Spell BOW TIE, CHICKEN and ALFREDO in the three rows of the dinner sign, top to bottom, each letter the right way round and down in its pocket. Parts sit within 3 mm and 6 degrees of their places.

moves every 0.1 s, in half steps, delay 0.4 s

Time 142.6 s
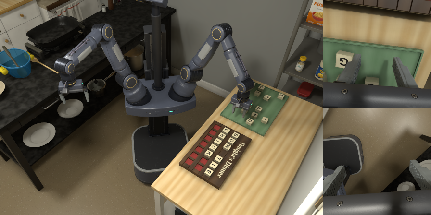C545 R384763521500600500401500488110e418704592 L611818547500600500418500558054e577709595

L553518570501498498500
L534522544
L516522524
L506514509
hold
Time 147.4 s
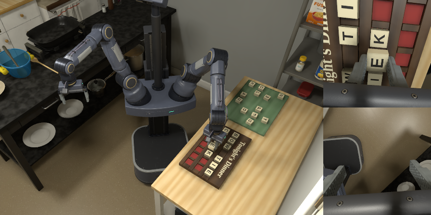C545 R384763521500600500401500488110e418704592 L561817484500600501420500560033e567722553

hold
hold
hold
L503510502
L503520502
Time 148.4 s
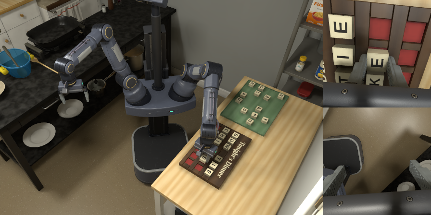C545 R384763521500600500401500488110e418704592 L551826471500600500420500560033e561732541

hold
L502498501
hold
hold
hold
L501500503500500500521
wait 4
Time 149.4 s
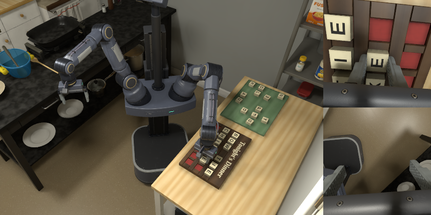C545 R384763521500600500401500488110e418704592 L551828471500600500420500560033e561733540

hold
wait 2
L502478504
L510458511
L537452535
L569458564
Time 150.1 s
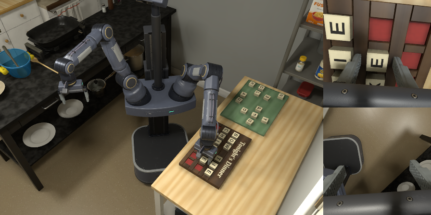C545 R384763521500600500401500488110e418704592 L551828471500600500420500560054e561733540

L591474582
L600490592500498500500
L604498595
L602498594502498501500
L600498592
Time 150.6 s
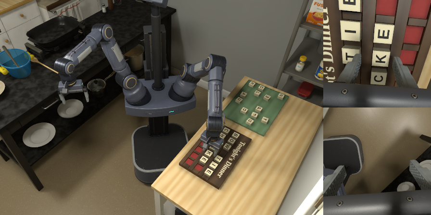C545 R384763521500600500401500488110e418704592 L561818480500600500420500560054e565725548

L604500595500498500500
L601500595
L601498595501498498500
L600498592
L602500594500498500500
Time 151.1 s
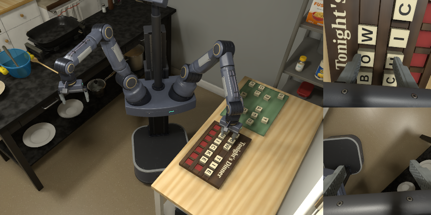C545 R384763521500600500401500488110e418704592 L592818507500600500419500559054e579716571

L602500594500498500500
L600498592
L601498595501498498500
L604498595
L602498594500498500500
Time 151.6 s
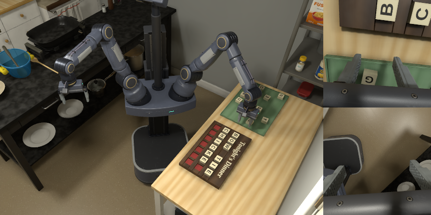C545 R384763521500600500401500488110e418704592 L617818530500600500418500558054e583714583

L601498595500498500500
L599500591
L599500591501498498500
L598500593
L598498593
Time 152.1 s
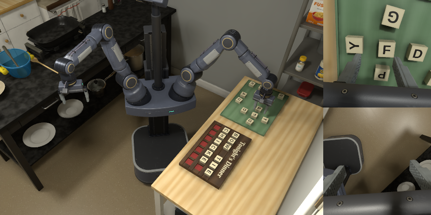C545 R384763521500600500401500488110e418704592 L645818554499600500418500557054e589716589

L595498589500498500500
L590500583
L580510575
L565518562
L543524541
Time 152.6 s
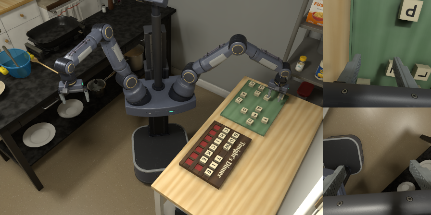C545 R384763521500600500401500488110e418704592 L673818579499600500417499556054e602726592

L521522520499498497500
L506512509
L499502502
hold
hold
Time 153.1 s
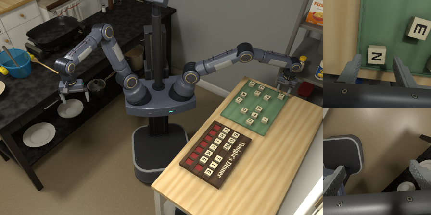C545 R384763521500600500401500488110e418704592 L691823595499600500416499554054e616744597

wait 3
L498496499
hold
L497496501
hold
hold
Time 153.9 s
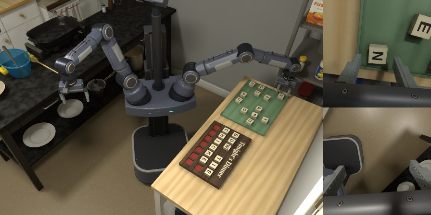C545 R384763521500600500401500488110e418704592 L691824595500600500416500554054e616744597

L498516503
L498532503
L496534502
L497524501
hold
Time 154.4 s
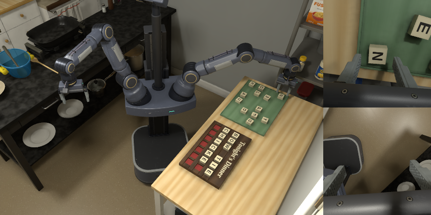C545 R384763521500600500401500488110e418704592 L691823595500600500416500554054e615744597

L499502502
hold
hold
L497496501500500500470
hold
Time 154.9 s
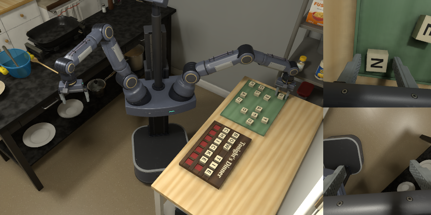C545 R384763521500600500401500488110e418704592 L691830595500600500416500554054e617746597

hold
L499498502
hold
hold
L499496502
L499478502
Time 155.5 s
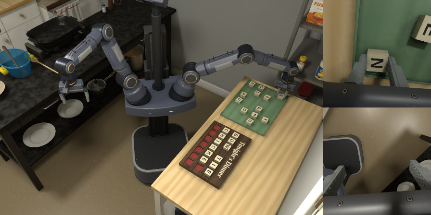C545 R384763521500600500401500488110e418704592 L691830595500600500416500554033e617746597

L493456496
L469436474
L443434448
L419454426
L404484415500502500500
L399496409
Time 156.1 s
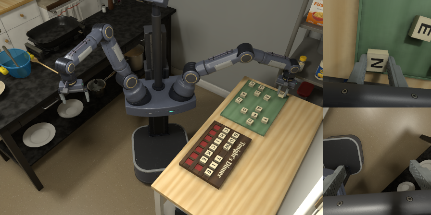C545 R385763521500600500401500488110e418704592 L690824594500600500416500554033e616744597

L399498409
L399498409501502503500
L401498409
L400498408
L400498410499502502500
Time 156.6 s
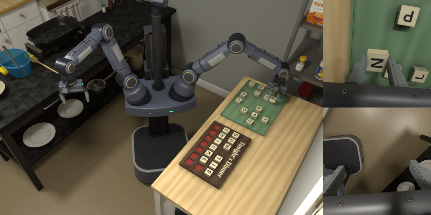C545 R384763521500600500401500488110e418704592 L666817572501600500416501555033e600724592

L400498408
L400500408
L400500410500502500500
L399498409
L400498408
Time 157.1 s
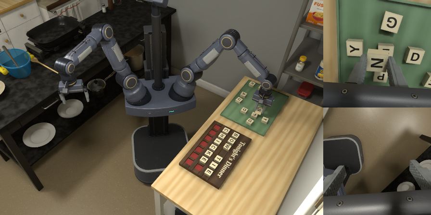C545 R384763521500600500401500488110e418704592 L638817547500600500417500556033e588716589

L400498408499502502500
L400498410
L400500410500502500500
L398500406
L400498408
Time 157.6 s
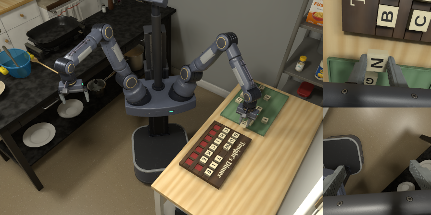C545 R384763521500600500401500488110e418704592 L611817522500600501418500557033e583714582

L402498411497502501500
L400500410
L401500409500502500500
L401498409500502500500
L402498411
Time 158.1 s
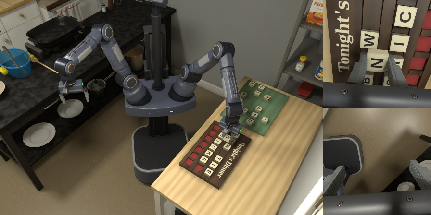C545 R384763521500600500401500488110e418704592 L583817497500600501419500559033e577718566

L406502416497502501500
L419512426
L435520441
L459526463
L480524483500502500500
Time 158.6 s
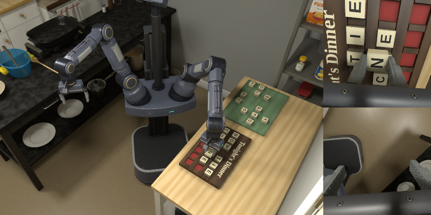C545 R384763521500600500401500488110e418704592 L556817473500600501420500560033e565727547

L496514495
hold
hold
hold
hold
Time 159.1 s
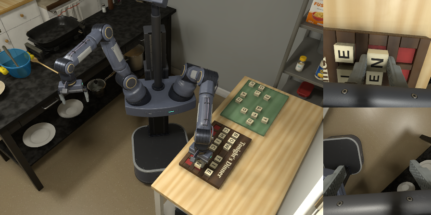C545 R384764521500600500401500488110e418704592 L543823461500600501421500561033e555738535

hold
L504500505
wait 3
L502508501
L502518501
L502522501
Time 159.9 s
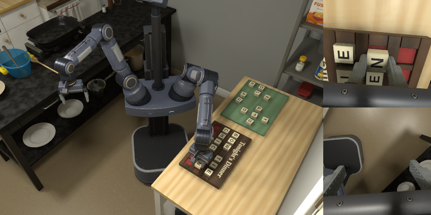C545 R384763521500600500401500488110e418704592 L544823462500600500421500561033e555738535

L501520503
L501512503
hold
hold
hold
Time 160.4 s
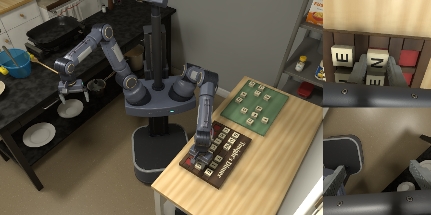C545 R384763521500600500401500488110e418704592 L544826461500600501421500561033e555740534

L501500503500498500521
hold
hold
hold
hold
hold
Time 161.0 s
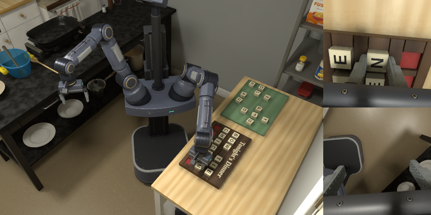C545 R384764521500600500401500488110e418704592 L544828461500600500420500560033e555740533

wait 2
L501478503
L507458511
L526452542
L547456576
L563472600499500502500
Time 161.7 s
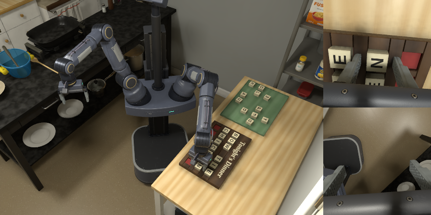C545 R384763521500600500401500488110e418704592 L544828462500600500420500560054e555740533

L567490609
L567500612
L567500612
L567498612
L567498612
